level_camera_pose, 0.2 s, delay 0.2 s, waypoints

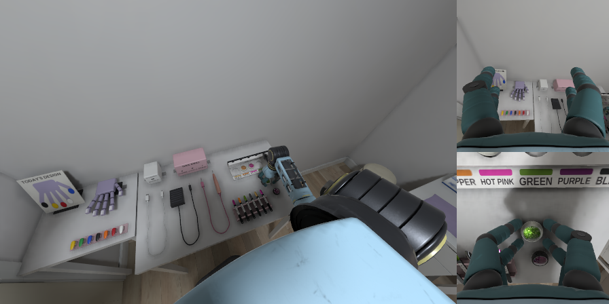R 211 715 404, 1 100 0, 95 -1 33, 31, tips 19 -24 131, 19 24 131, -19 24 131, -19 -24 131. L -474 204 76, -21 37 91, 95 -14 28, 112, tips 19 66 131, 19 -66 131, -19 -66 131, -19 66 131. Base. Head -33 50. Camera 1535, 0 77 64, 100 0 0
R553679351501600500595499533031t500500500i500500500m500500500r500500500 L382551269479537591595486528112t500500500i500500500m500500500r500500500 B500500500 E500500

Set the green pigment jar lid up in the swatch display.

R553679351501600500594499533026t500505500i500495500m500494500r500505500 L381551269479537591595486528112 B500501500
